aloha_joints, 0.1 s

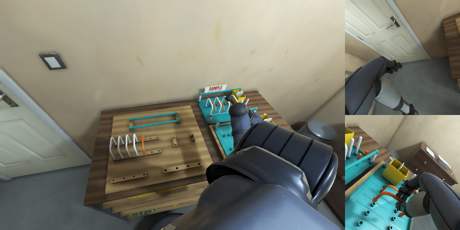R joints -13 13 50 112 -24 -93 64, 183 -644 160, -6 -16 -99, -42 -89 17, 5, tips 14 37 125, 23 57 125, 6 57 126, -10 39 63, -21 39 56. L joints 24 61 9 141 67 -107 42, 392 317 430, 0 0 -100, -100 0 0, 96, tips 15 12 123, 21 -106 124, 4 -106 125, -13 -107 122, -28 -104 102. Torso joints 849. Base. Head -41 49. Camera 109 -52 758, 50 -44 -75, -66 -75 0
[0.412, 1.073, 0.152, 2.455, 1.171, -1.870, 0.725, 1.00, 0.015, 0.012, 0.123, 0.021, -0.106, 0.124, 0.004, -0.106, 0.125, -0.013, -0.107, 0.122, -0.028, -0.104, 0.102, -0.233, 0.224, 0.880, 1.952, -0.424, -1.628, 1.109, 0.05, 0.014, 0.037, 0.125, 0.023, 0.057, 0.125, 0.006, 0.057, 0.126, -0.010, 0.039, 0.063, -0.021, 0.039, 0.056, 0.849, 0.000, 0.000, 0.000, -0.722, 0.851]

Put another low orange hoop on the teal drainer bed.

[0.405, 1.072, 0.156, 2.454, 1.169, -1.869, 0.722, 1.00, 0.015, 0.012, 0.123, 0.021, -0.106, 0.124, 0.004, -0.106, 0.125, -0.013, -0.107, 0.122, -0.028, -0.104, 0.102, -0.215, 0.204, 0.890, 1.861, -0.471, -1.596, 1.184, 0.00, 0.015, 0.041, 0.124, 0.023, 0.055, 0.125, 0.006, 0.055, 0.125, -0.010, 0.040, 0.063, -0.021, 0.040, 0.056, 0.850, 0.000, 0.000, 0.000, -0.721, 0.850]
